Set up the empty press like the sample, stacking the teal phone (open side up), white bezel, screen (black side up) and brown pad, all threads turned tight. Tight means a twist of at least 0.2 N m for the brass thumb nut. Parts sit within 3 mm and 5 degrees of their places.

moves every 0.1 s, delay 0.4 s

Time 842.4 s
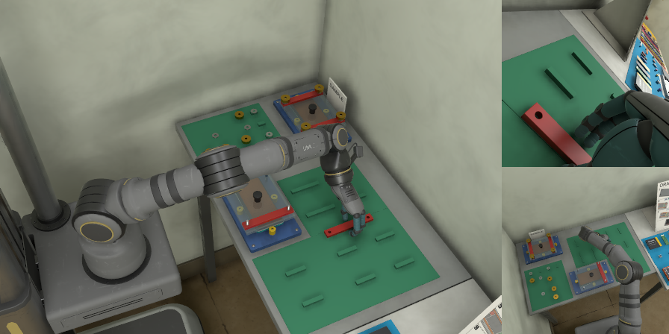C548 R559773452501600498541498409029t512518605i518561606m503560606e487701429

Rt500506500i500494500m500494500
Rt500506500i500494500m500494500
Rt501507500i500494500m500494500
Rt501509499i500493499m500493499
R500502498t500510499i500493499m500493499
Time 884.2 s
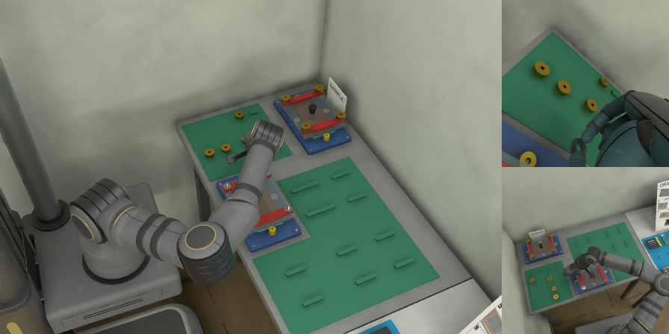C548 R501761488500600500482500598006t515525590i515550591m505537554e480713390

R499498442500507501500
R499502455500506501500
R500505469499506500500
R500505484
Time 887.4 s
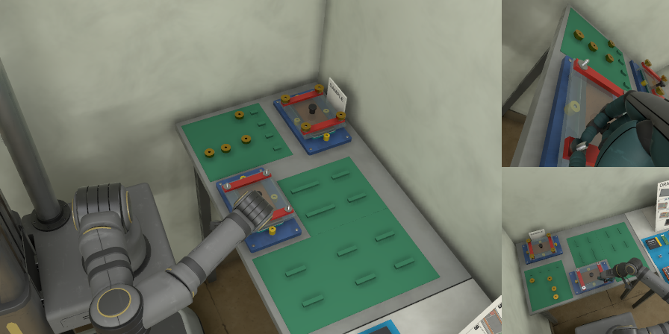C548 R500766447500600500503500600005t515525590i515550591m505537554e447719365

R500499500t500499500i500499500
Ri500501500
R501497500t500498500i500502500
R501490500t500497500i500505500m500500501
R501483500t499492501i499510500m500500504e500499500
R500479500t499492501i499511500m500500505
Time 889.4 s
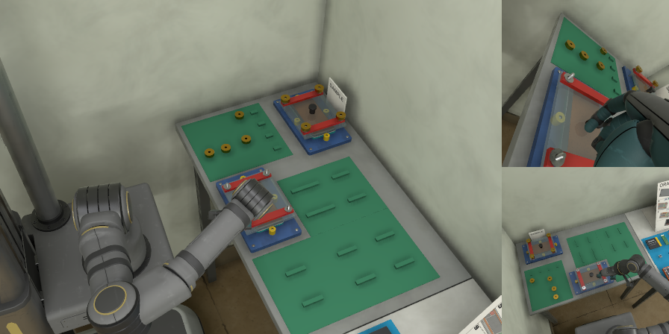C548 R499757447500600500503500600035t514508600i514575602m504538580e447717365

Rt499501501i500499501m500500499
R501497505t500512501i500490501m500492500
R501493512t500517501i500484501m500487500
R500492527500501500500t500512501m500487501
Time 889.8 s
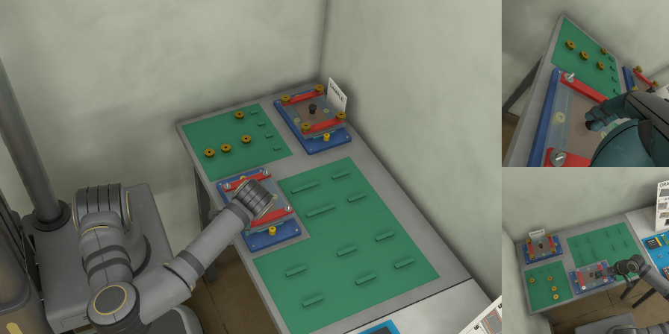C548 R499757447500600500503500600080t513490603i518589604m503586605e447717365

R499496543500504500500t500508500i500489500m500488500
R499502555500508500500i500494500m500488500
R499505561500512500500t500501498i500494500m500495500e535470528
R499506563501516500500t500505499i500496500m500495500
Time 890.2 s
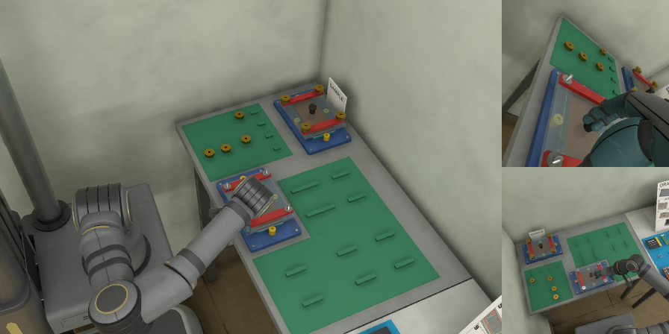C548 R499756448500600500503500600071t512497604i518579605m503582605e448716365

R498506564501518500500t500501500i500498500m500499500
R498506564501520500500t500506500i500496500m500497500
R498506564501520500500t500504500i500499500m500499500
R498506564501521500500t500503500i500498500m500499500e510448576
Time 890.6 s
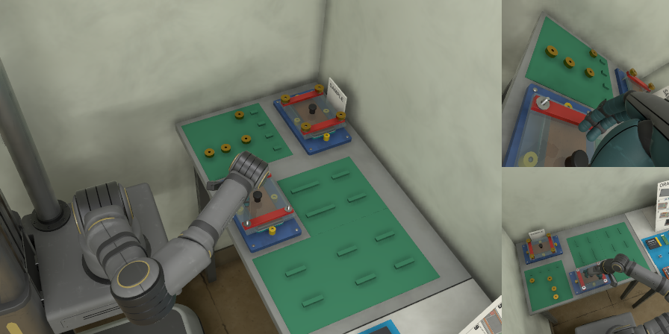C548 R499756466500600499511501599050t513506605i518569605m503568605e459707373

R499505564501521499500t500507499i500496499m500498499e503456581
R499504563501521499500t500501500i500499500m500499500e499468580
R499503561501520499500i500502500m500501500e500482573
R499502552501518499500m500501500
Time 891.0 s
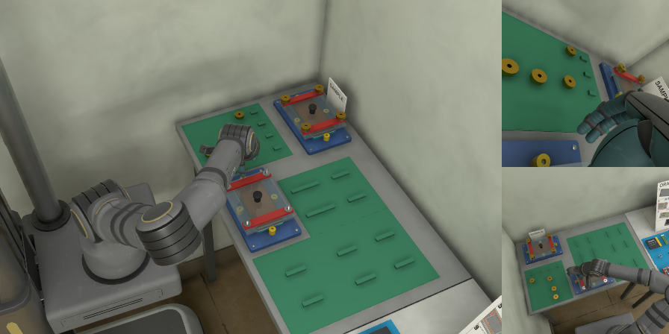C548 R498758488499600499534501594042t513511605i518565605m503566605e468690392

R500502540501516499500t500499500i500502500
R501501524501512499500
R501500511
hold
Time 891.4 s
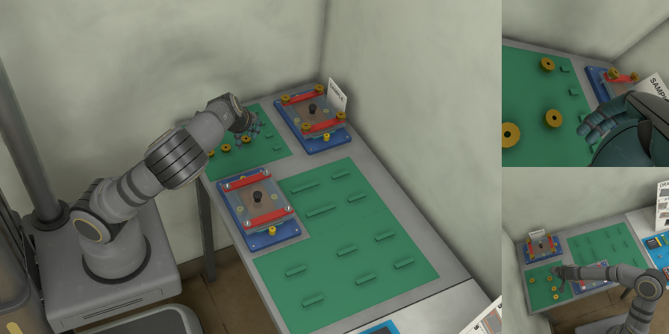C548 R497761511499600499556501583038t513514604i518564605m503565605e470678420

hold
hold
hold
hold
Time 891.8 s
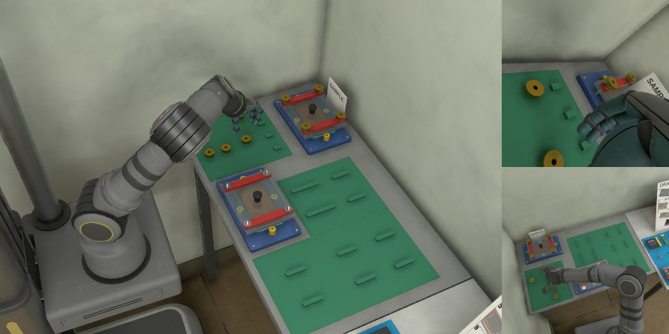C548 R497761522499600500569500573040t512513604i518566605m503566605e470678432

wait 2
R500506499
R500514499
R500523499
R500526499
R500524499
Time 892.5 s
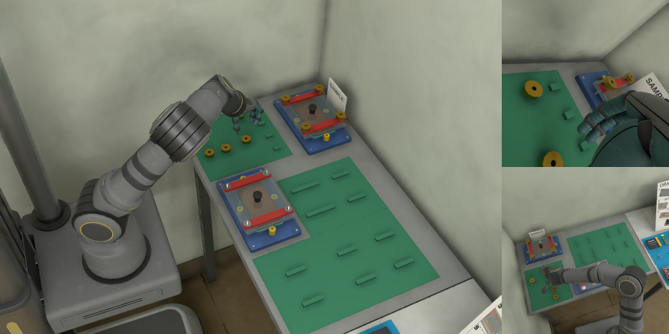C548 R497761522500600500569500573040t512513604i518566605m503566605e470678432

R500518499
hold
hold
R501500499
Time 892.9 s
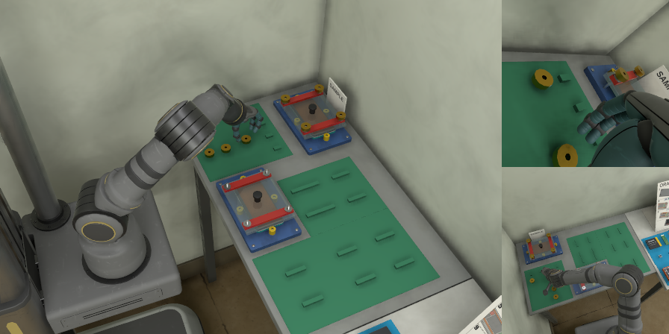C548 R497769522500600500569500573040t512513604i518566605m503566605e472679435

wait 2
Rt500505500i500495500m500495500
hold
Rt500505500
Rt500505500i500496500m500496500
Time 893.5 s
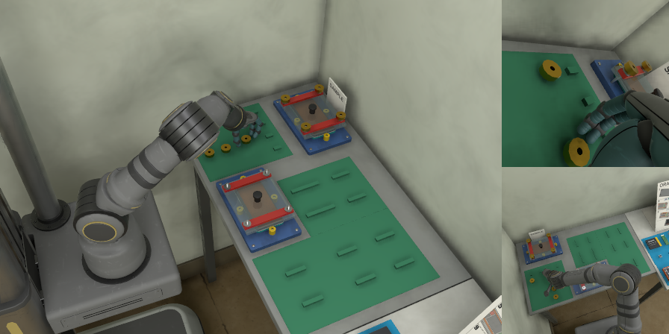C548 R497773522500600500569500573040t512513604i518566605m503566605e473681436

Rt500504500i500496500m500496500
Rt500504500i500496500m500496500
Rt500504500i500496500m500496500
Rt500504500i500496500m500496500
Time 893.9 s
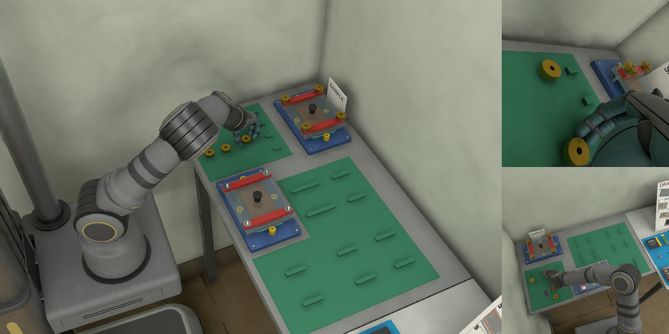C548 R497773522500600500569500573031t513517604i518561605m503561605e473681436

Rt500504500i500496500m500496500
Rt500499500i500501500m500495500
Rt500503499i500499500m500500499
Rt501508498i500496499m500500499
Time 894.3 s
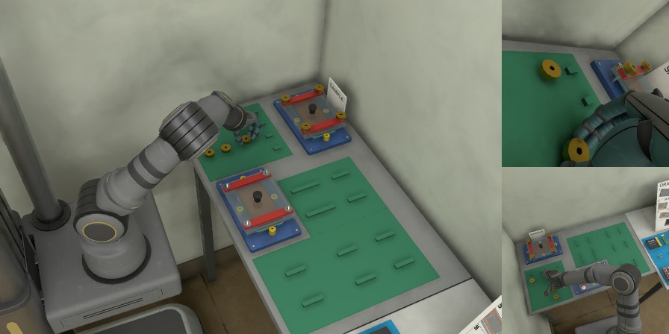C548 R497773522500600500569500573022t513522605i518557605m503556605e473681436

Rt501512497i500494498m500499499
Rt501508498i500495499
R501495497
R502487493
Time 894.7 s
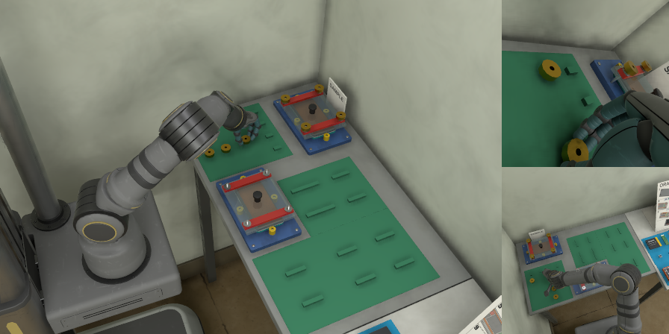C548 R497773522500600500569500573021t513521605i518556605m503554605e473681436

R506479481500502500500t500507498i499494498m500497499e488486481
R512475465500505500500e480480471
R518474451500508500500t500508498e472477465
R520475443500510500500t501509498e465476465
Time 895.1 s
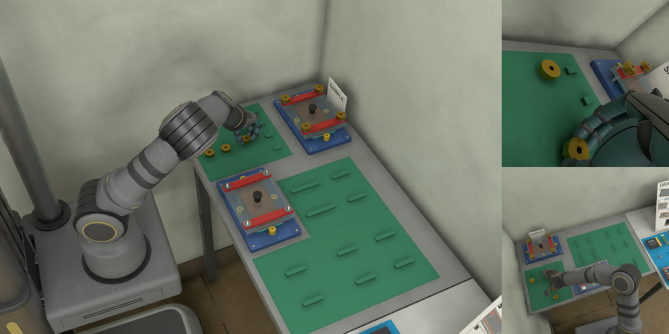C548 R497772521500600500569500573019t513524604i518556606m503555605e473681436

R521478441500511500500t501510497i500493498
R520480441499511500500
R518485448499511500500
R514493461499510501500t501510498
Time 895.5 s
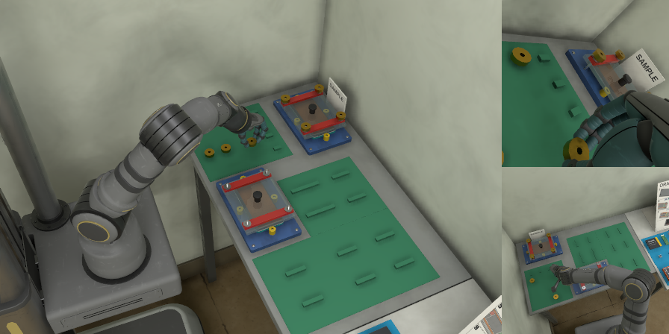C548 R502763509500600501573500568019t512523604i517555605m503554605e467675427

R509499476500507501500e491498491
R505501489500504500500e498500496
Re499500498
hold
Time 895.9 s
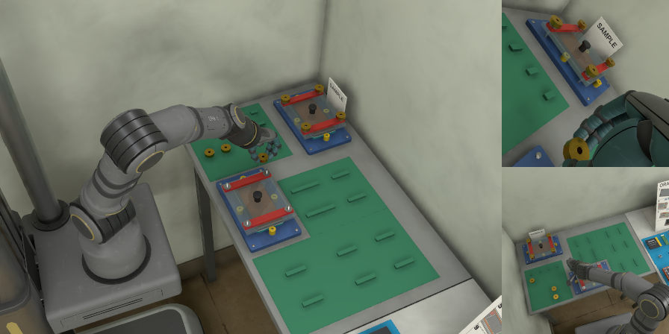C548 R508757489500600500582499557018t512524604i518555605m503554605e453668417

hold
hold
R500501500
R500502499
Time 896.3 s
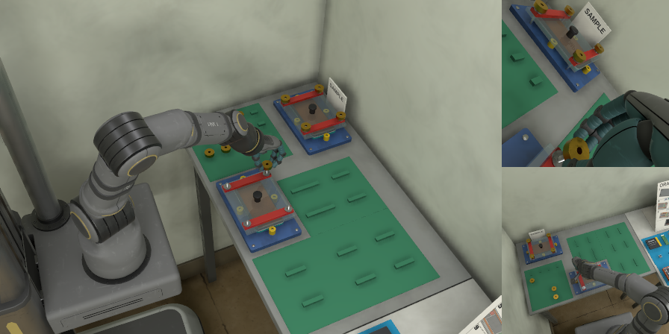C548 R510757485500600500585500553018t512524604i518555605m503554605e451667414

R500504499
R501505499
R501506500
R500506500
R500506500
R500505500
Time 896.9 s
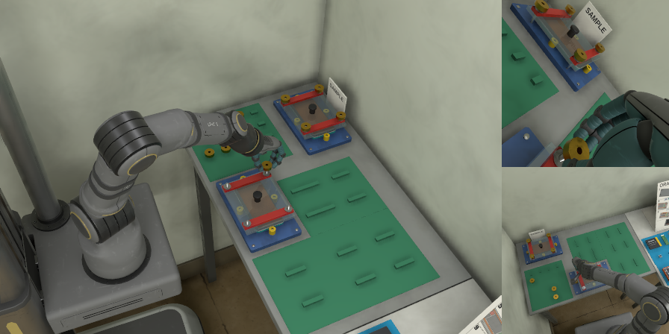C548 R510757484500600500585500553018t512524604i518555605m503554605e451667415

R501503500
hold
hold
R496500507t501508498i500495499
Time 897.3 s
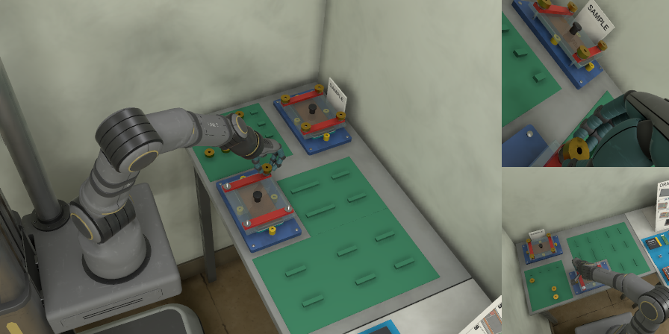C548 R510760484500600500585500553018t512524604i518555605m503554605e452667417

R490500513t500503500i500498500m500499500
R482499511t500499500i500501500m500501500
R478500504t502499500i500503500
R490500488t501496500i500504500m500499499
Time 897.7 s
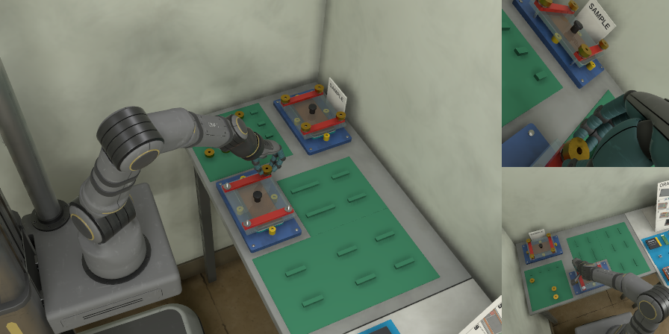C548 R510761485500600500585500553019t512523604i518555605m503554605e452667417

R505501479t501496500i500504500m500499499
R515501471t500495500i500504500m500497498
R518501469m499492497
R526500484t500498500m499488497e521511482
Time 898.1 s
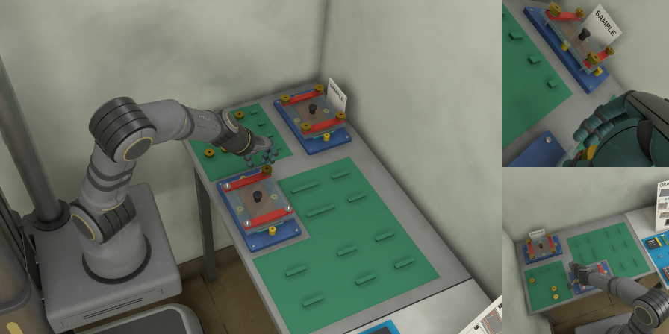C548 R504760487501600500585499553023t512523604i518556605m503561606e448665421

R532500505i498489499
R521501521m499500500
R502502525i500499500m500503501
R487500526
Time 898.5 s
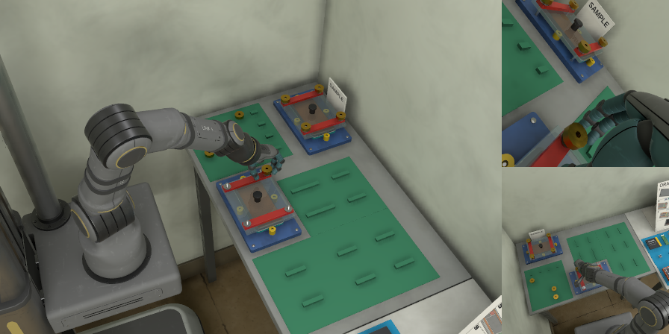C548 R509760480500600501584499554034t512518604i519568606m504561605e447665417

R483499527t504501500
R473498514t512504501i500501500
R468498495t515511501e463484509
R480500477t506506500
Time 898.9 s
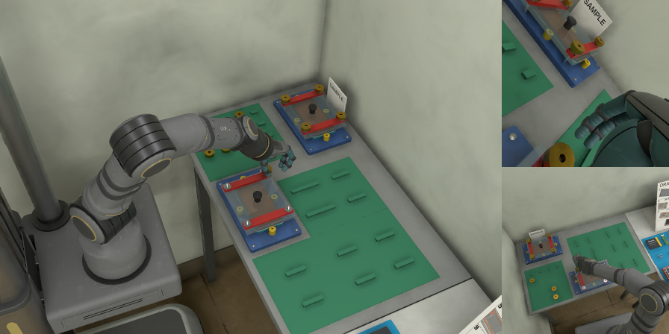C548 R515761485500600500585500553031t506516604i518559605m503560605e457669416

R499502472t500502500
R513502471t498500500
R518502470t498499500m499492499
R526500485m499489498
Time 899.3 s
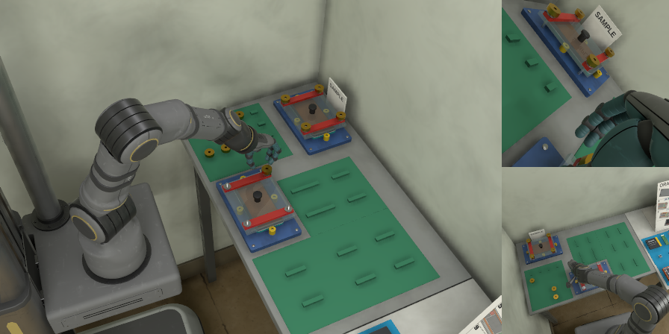C548 R505760488501600500585499553031t515517605i518560605m503561605e451666421

R532500506i498490500m500495499
R521501522t499500500i499494500m500499500
R501502525i500499500m500502500e516506510
R488500526e506500513
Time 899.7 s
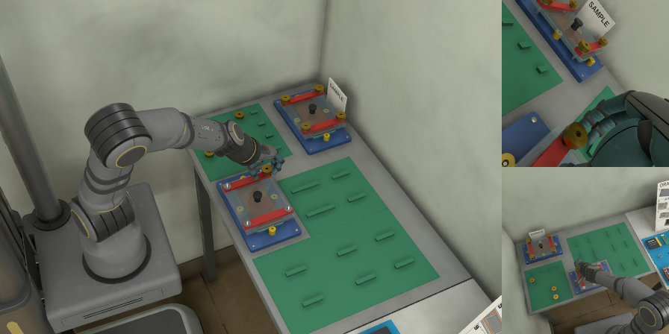C548 R509761479501600500584499554035t514518605i519568606m504562606e447665417

R483499527e502499514
R474498514t511505500i500501500
R468499494t513512500
R480500476t505506499
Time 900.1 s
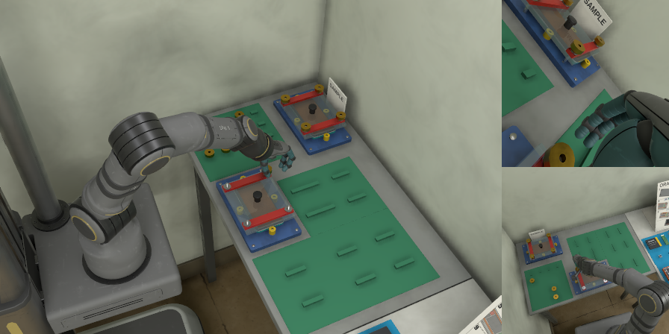C548 R515761485500600500585500553032t506515604i518560605m503560605e456669417

R499502472t500501500
R513502471t498499500
R518501471m499491499
R526500486m499489498e524511480
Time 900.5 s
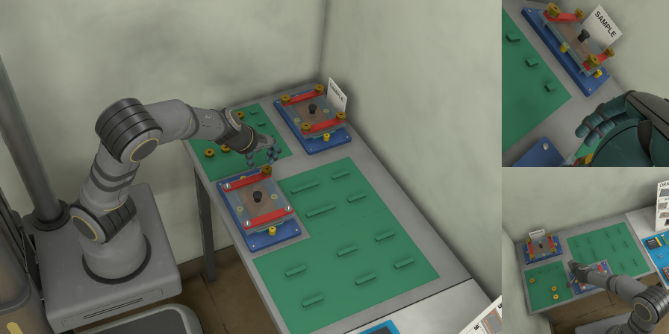C548 R505760488501600500585499553031t515518604i518561605m503561605e451666421

R532500506i498490499m500495499e539517487
R521501522t499500500i499494499m500499500e533513501
R502502525i500499500m500502500e514505512
R488500527500500500500e503499517
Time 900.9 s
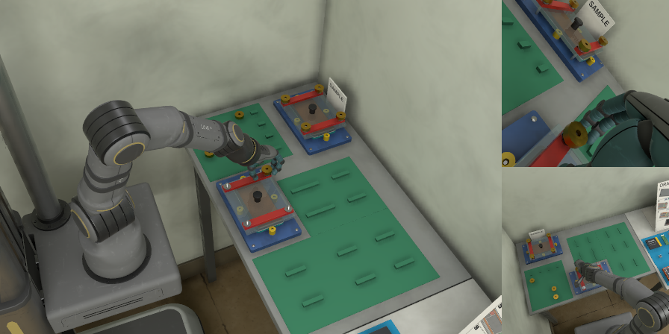C548 R509761479500600500585499553035t514518604i519569606m504562605e446665418

R483499527m500501500e500498516
R473498513t511505501e482490513
R468499494t513512501
R480500477t505506500
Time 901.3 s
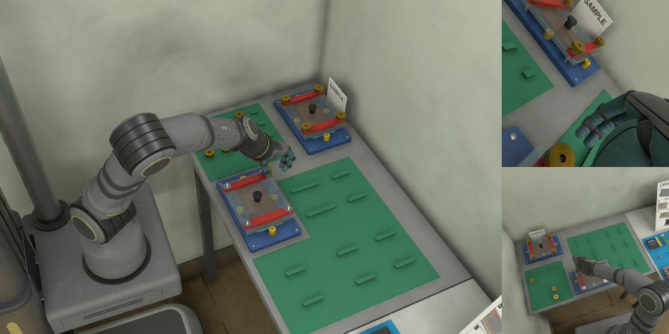C548 R515761485500600500585500553033t506515604i518560605m504560605e457669416

R499502473t500502500
R513502471t498500500
R518501470t498499500m499492499
R526500485m499489499
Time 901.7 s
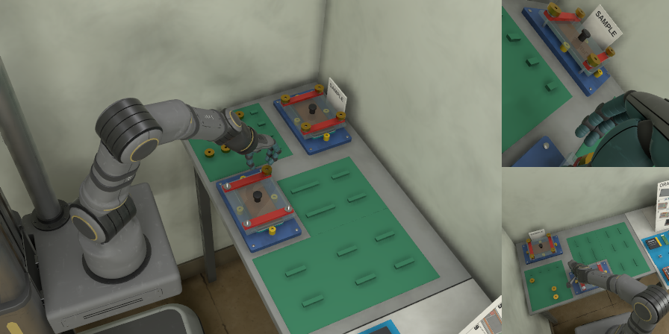C548 R505761488500600500585500553031t514517605i518561605m504561605e451666421

R533500506i498490499e537516489
R521501522i499493499m499499500e532513501
R502502525i500498500m500502500e516505510
R487500526i500501500e503499516
